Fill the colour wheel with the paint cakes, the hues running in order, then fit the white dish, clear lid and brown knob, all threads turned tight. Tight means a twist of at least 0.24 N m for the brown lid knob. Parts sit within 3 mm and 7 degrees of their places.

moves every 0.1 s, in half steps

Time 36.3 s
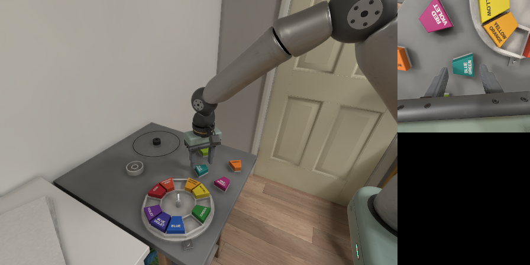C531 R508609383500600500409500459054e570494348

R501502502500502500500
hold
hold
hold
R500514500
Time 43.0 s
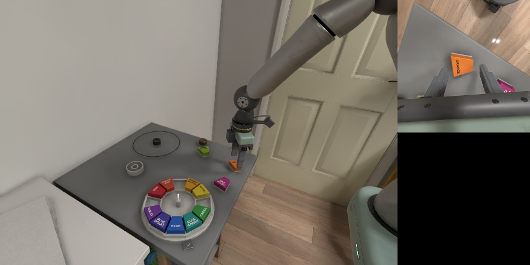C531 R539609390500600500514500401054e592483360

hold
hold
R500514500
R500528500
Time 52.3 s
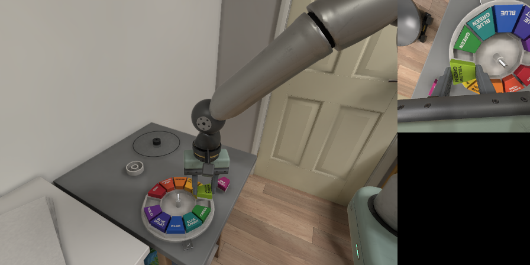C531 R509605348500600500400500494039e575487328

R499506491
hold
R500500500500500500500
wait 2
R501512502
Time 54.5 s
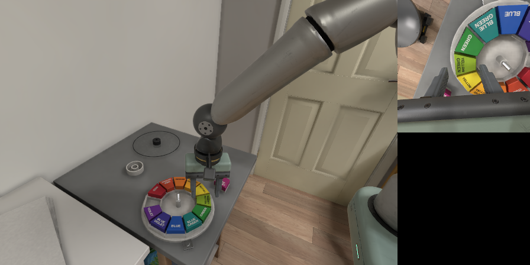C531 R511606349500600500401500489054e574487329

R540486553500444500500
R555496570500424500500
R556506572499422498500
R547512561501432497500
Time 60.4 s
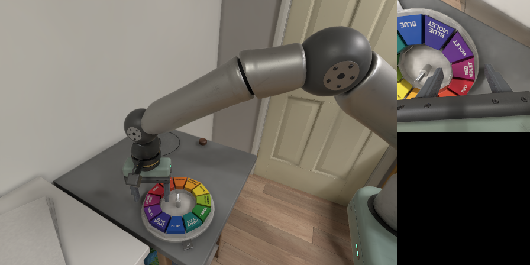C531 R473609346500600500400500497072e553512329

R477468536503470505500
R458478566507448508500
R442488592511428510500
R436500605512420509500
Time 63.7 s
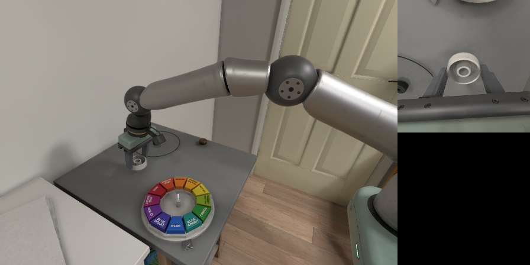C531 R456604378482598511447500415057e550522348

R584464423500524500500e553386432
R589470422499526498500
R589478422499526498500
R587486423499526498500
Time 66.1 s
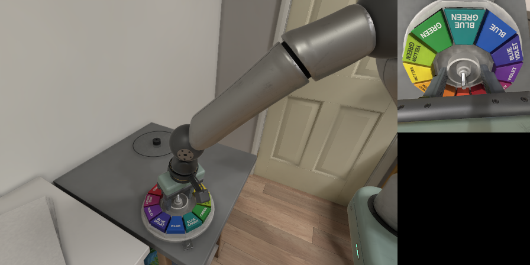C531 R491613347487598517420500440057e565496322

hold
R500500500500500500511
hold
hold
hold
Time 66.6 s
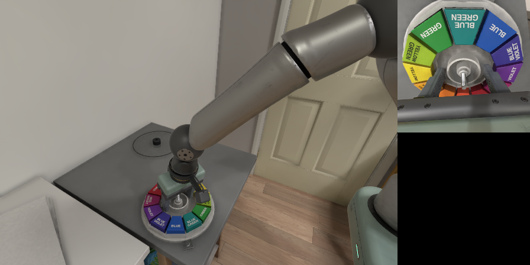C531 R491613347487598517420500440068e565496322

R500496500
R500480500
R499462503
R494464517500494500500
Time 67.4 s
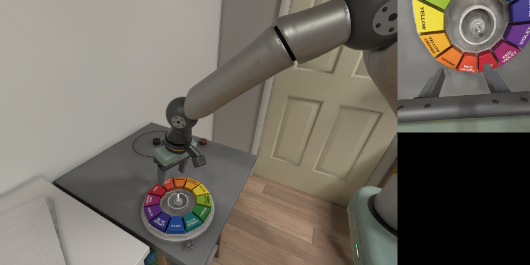C531 R483604365482597514432498426068e566495334

R456492614500468504500
R457496616501468506500
R455500617503468505500
R454504615503468505500
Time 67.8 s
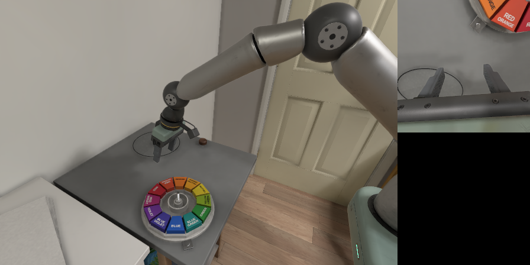C531 R473603391476597510453498412068e563504353

R456508614504468507500
R457512616505468509500
R455514612504470507500
R459518600504472507500
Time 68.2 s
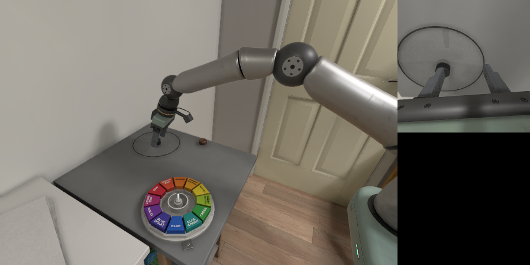C531 R464606416470595506475498403068e560522372

R466518585504476507500
R477514560503484505500
R485514537502492503500
R490508515502496503500
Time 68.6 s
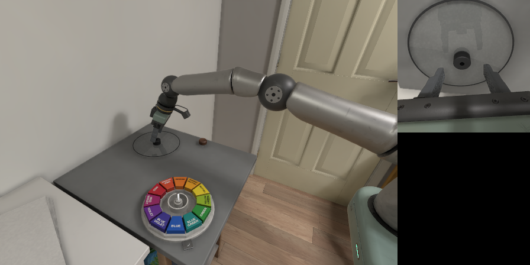C531 R460610428467594504486499401068e557541380

hold
R500498500
hold
R500502500
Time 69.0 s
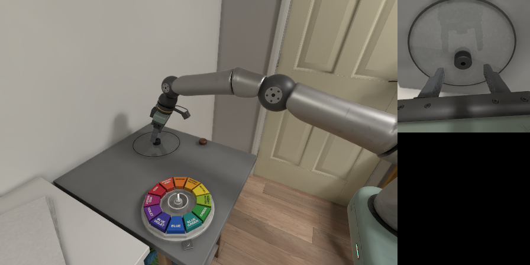C531 R460610428466594504486500401068e557542380

R500516500
R498530501
R498530501
R500520500
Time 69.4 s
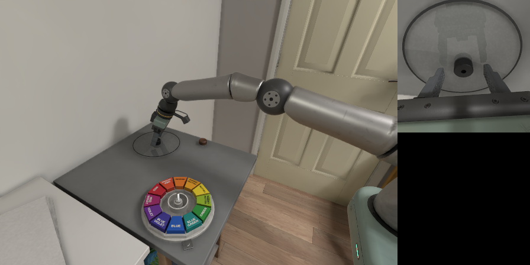C531 R459615428466594504486500401068e556545380

R500508500
hold
hold
hold
R500500500500500500463
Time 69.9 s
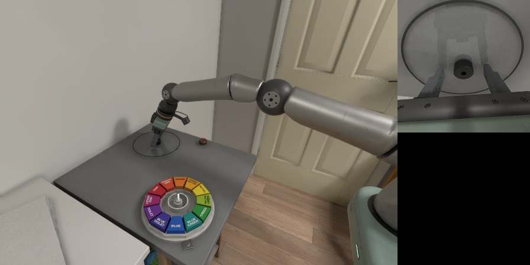C531 R459616428466594504486500401068e556545380

hold
hold
hold
R500488500500500500497
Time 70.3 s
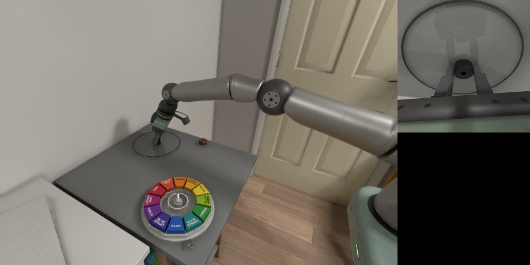C531 R459616428466594504486500401033e556545380

R500468500
R504458491500502500500
R512462472500504500500
R520468447502508499500
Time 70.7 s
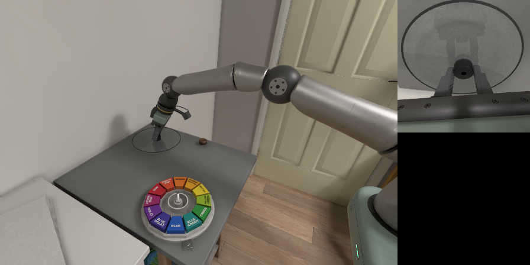C531 R461608424466594505484500401033e558536379

R531470419500512500500
R538472399500514500500
R545472390500518500500
R546476385499518498500
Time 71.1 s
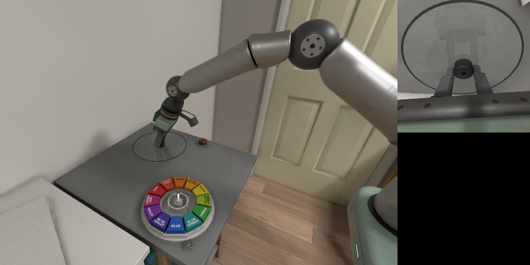C531 R468602405466594509474500404033e564510366

R548478384499518498500
R546484385499518498500
R545488383499516498500
R543490384499516498500
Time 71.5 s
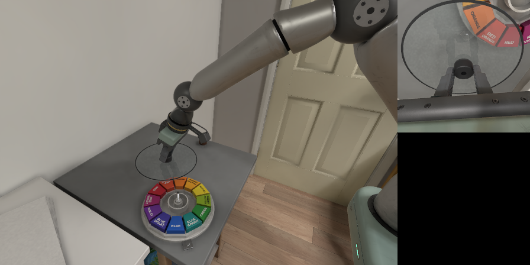C531 R479598376468594514459500409033e570494347

R543492384499518498500
R544496389501518497500
R539500401502516499500
R530504420500512500500
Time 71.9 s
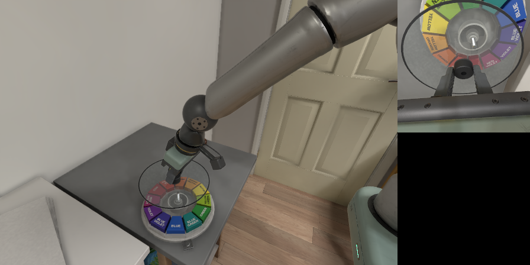C531 R488597352471594518448500415033e575487329

R520508447499508498500
R512508470499504498500
R506506487
hold
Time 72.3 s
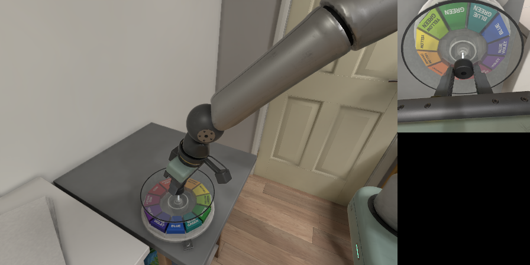C531 R490598347472594519446500416033e576486323

hold
hold
R498504501
R498508501498500501500
R498512501
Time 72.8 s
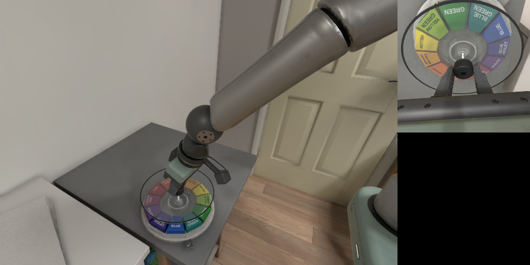C531 R490600347471594518446500416033e576487324

R500512500
R499508498
R500504500
hold
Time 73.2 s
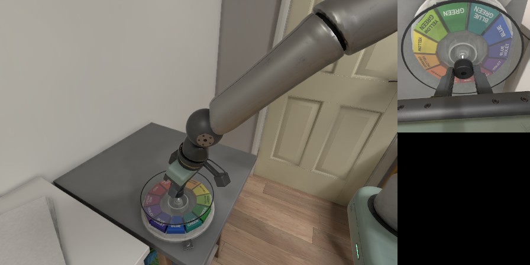C531 R490601347471594518446499416033e575487324

hold
R500514500
R500526500
R500528500
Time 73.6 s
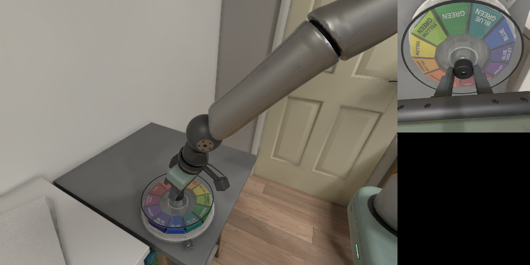C531 R490605347471594518446499416033e573489323

R500520500
R500512500
hold
hold
R500500500500500500516
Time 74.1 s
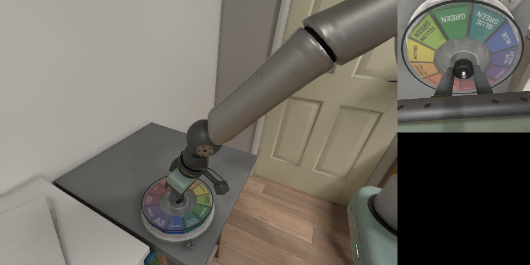C531 R490607347471594518446499416033e572490323

hold
hold
hold
R500496500
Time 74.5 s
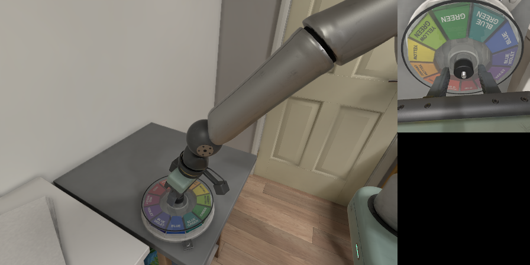C531 R490607347471594518446499416049e572490323

R500474500
R501452502502498499500
R504458519502490496500
R508476542505476493500
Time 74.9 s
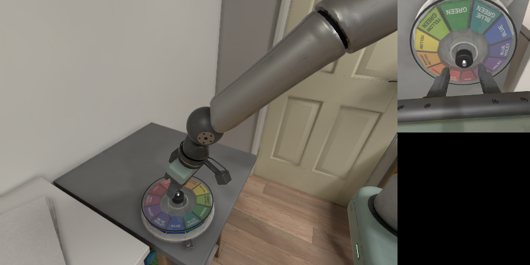C531 R491600348472594518449501414049e575487325

R517490576507456484500
R524494604510438478500
R526500619510430478500
R528504618508428479500
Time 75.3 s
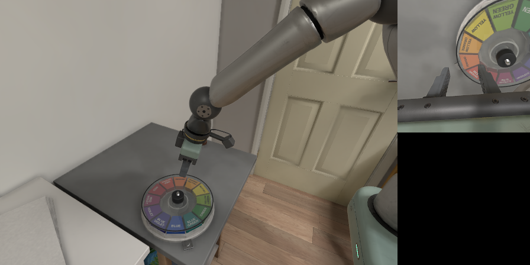C531 R495598369479597514489512401049e577487343

R528508618506428478500
R528512618504428479500
R528516618503426482500
R528518618502426483500
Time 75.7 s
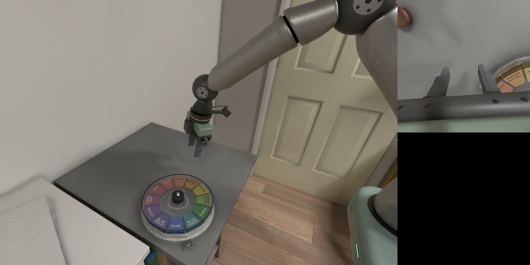C531 R502601395488599508545512412049e579493364

R527522617500426484500
R526524615498428485500
R523526602497436488500
R520526586497446490500
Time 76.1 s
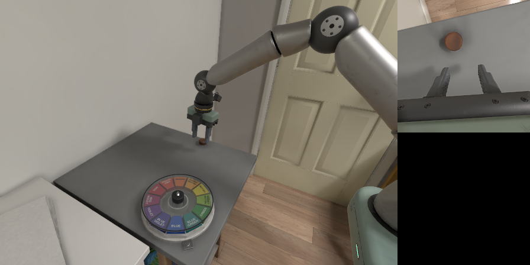C531 R508606420497600502585503447049e581505383

R514522559497462495500
R508518537499478498500
R503510517500488500500
hold
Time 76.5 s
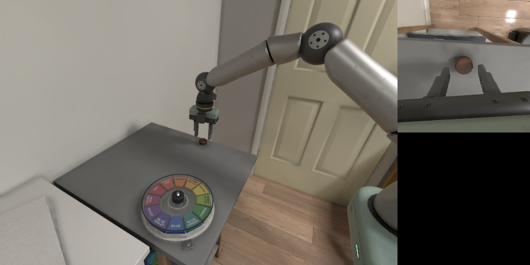C531 R510610429500600500594500465049e581512389

hold
hold
hold
R500522500502498499500
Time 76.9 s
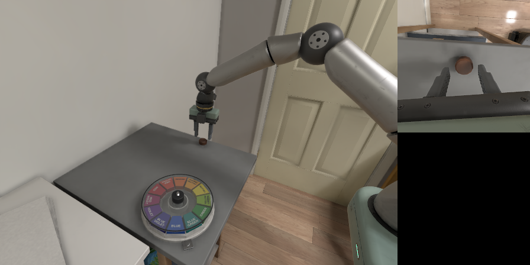C531 R510610429499600500594500466049e581512389

R500540500502496499500
R500538500
R503522501
R502512499
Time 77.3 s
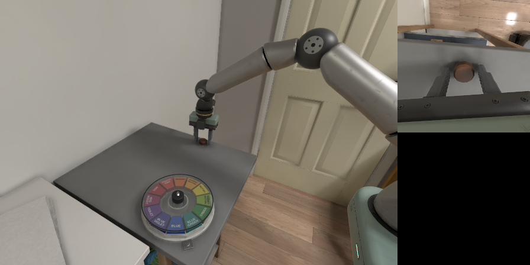C531 R510617429500600501595500468049e579515390

R500504500
hold
hold
R500498500500500500482
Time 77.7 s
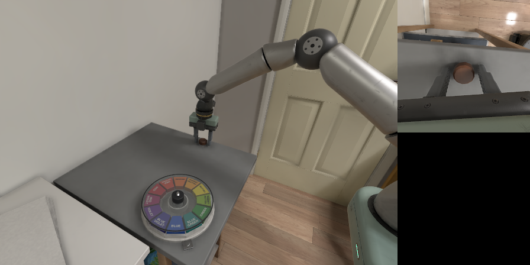C531 R510617429500600501595500468049e579515390

hold
R500500500
R500500500500500500495
R500498500
R500480500
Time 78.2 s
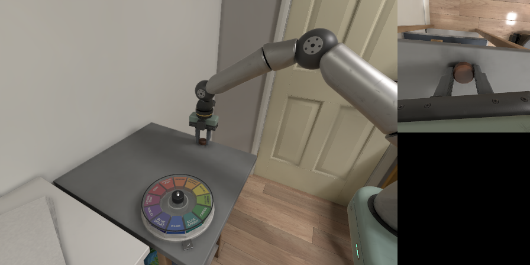C531 R510617429500600501595500468034e579515390

R501460497500498500500
R496458481500488500500
R490468459499474498500
R482470422499450498500
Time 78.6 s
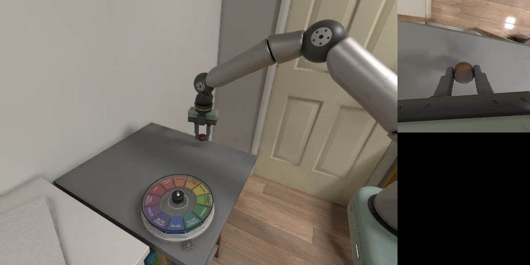C531 R508608423500600500598500482034e581510388

R477468393500432500500
R475470382500424500500
R472474382497424499500
R472478382497424499500
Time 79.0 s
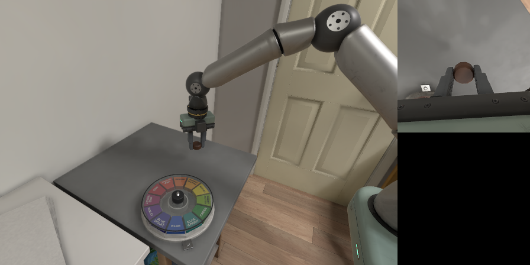C531 R503603400500600500595500532034e581503381

R474480381500424500500
R475484382500424500500
R473490383500424500500
R472494382498424501500
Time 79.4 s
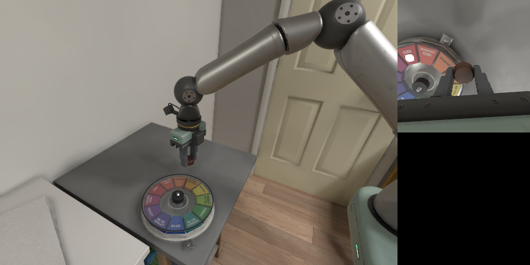C531 R496599371500600500554500584034e578500374

R475494382498426501500
R479498397500432500500
R482504413500444500500
R486508441498462501500
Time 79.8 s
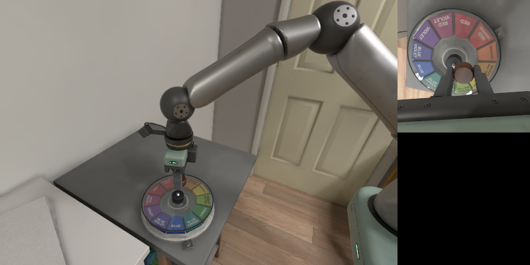C531 R492599349500600500509500600034e572502369

R491508466498476501500
R495506484
R499504494500498500500
hold
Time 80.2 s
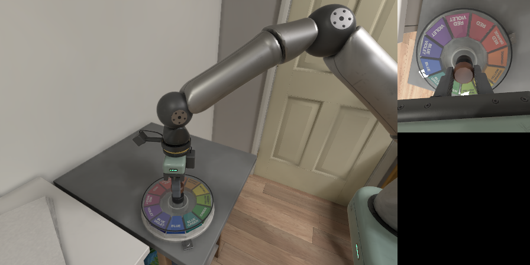C531 R491600346500600500502500600034e570503368

R501500502
hold
R500504500
R500508500
R500510500
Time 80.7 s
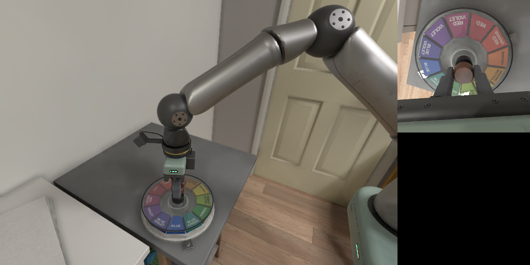C531 R491601346500600500502500600034e570504368

R500510500
R500508500
R501506502
R501504502
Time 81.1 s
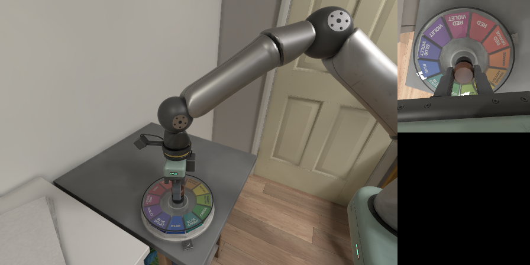C531 R491603346500600500502500600034e570504368

hold
hold
R500502500500528500500
R500502500500560500500
R500502500500586500500
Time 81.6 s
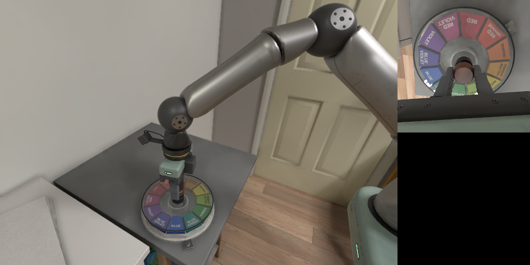C531 R491603346499600500532500595034e570503366

R500502500500604500500
R500502500500610500500
R500502500500612500500
R500502500500612500500
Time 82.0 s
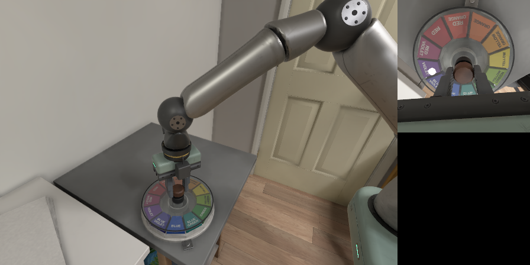C531 R491603346500600500592500538034e569499359

R500502500500612500500
R500502500500612500500
R500502500500612500500
R500502500500612500500
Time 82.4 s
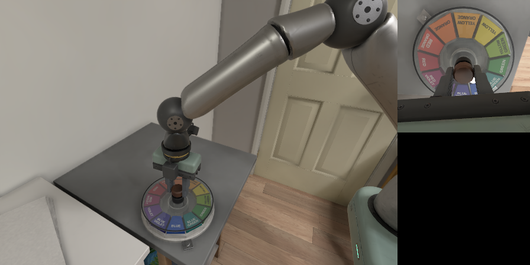C531 R491603346500600501589500455034e568497351

R500502500500612500500
R500502500500612500500
R500502500500612500500
R500502500500612500500
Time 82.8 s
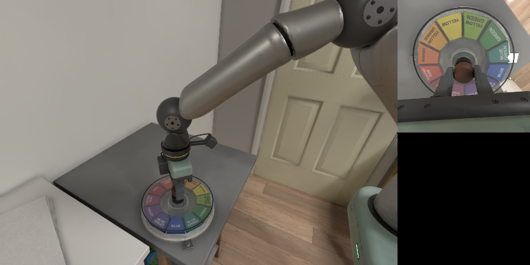C531 R491603346500600500524500403034e567496343

R500502500500612500500
R500502500500612500500
R500502500500612500500
R500502500500612500500
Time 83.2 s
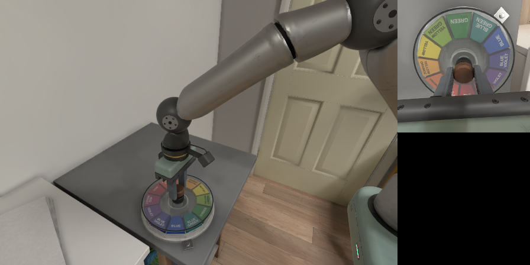C531 R491603346501600500442500419034e566495336

R500502500500612500500
R500500500500612500500
R500500500500612500500
R500500500500612500500
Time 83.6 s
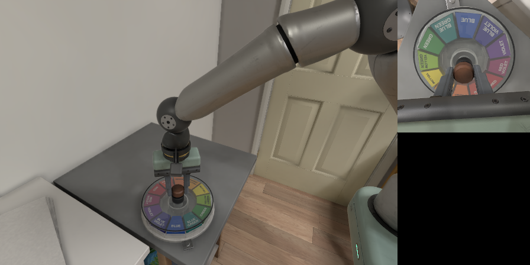C531 R491603346500600499400500492034e565496328

R500500500500612500500
R500500500500612500500
R500500500500610500500
R500500500500610500500
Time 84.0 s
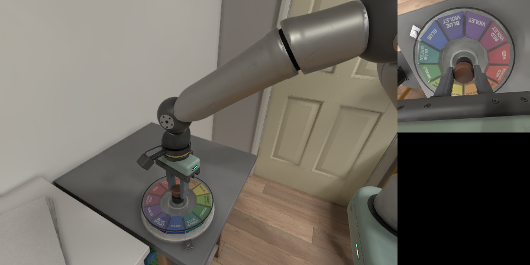C531 R491603346500600499428500569034e564497321

R500500500500612500500
R500500500500614500500
R500500500500610500500
R500500500500590500500
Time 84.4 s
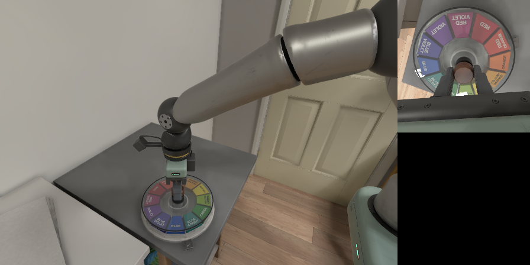C531 R491603346500600500503500600034e563500313

R500500500500566500500
R500500500500536500500
R500500500500512500500
hold
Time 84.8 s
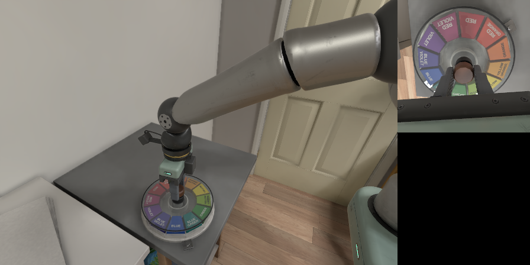C531 R491603346499600500526500596034e562501310

hold
R500500500500500500512
hold
hold
hold
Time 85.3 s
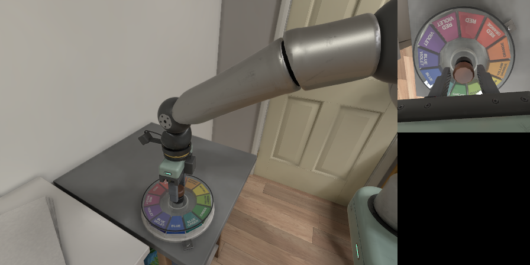C531 R491603346499600500527500596046e562501310

R500500500500484500500
R500500500500458500500
R501500502500432500500
R501500502500410500500
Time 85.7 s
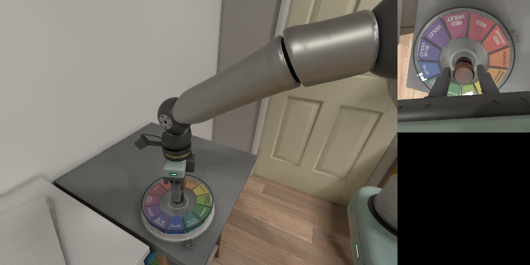C531 R491603346500600500497500600046e563500313

R500500500500396500500
R498500501500392500500
R500500500500392500500
R500498500500392500500
